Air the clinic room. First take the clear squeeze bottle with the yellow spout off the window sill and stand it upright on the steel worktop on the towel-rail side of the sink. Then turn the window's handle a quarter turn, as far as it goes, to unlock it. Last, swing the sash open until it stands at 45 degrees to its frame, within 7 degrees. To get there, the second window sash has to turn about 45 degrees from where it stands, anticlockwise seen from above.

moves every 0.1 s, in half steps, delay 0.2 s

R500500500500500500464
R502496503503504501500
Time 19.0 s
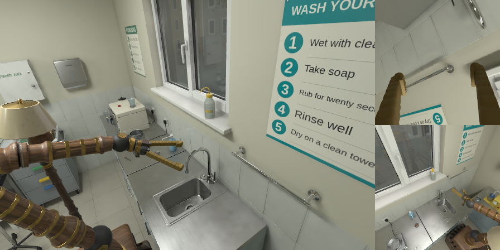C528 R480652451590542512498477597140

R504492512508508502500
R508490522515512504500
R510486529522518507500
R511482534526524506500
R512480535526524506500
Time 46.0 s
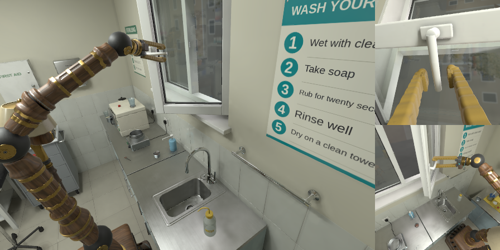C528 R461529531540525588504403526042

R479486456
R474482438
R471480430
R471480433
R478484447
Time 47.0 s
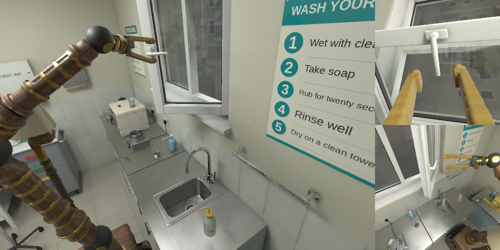C528 R451523509540525588504403525070

hold
hold
hold
hold
hold
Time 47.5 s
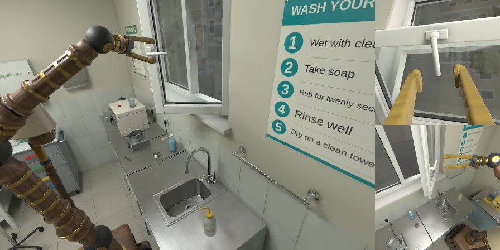C528 R451523509540525588504403526070

hold
hold
hold
hold
hold
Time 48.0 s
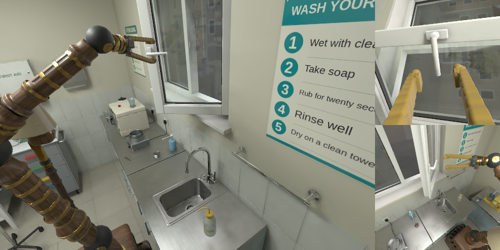C528 R451523509540525588504403526070

done
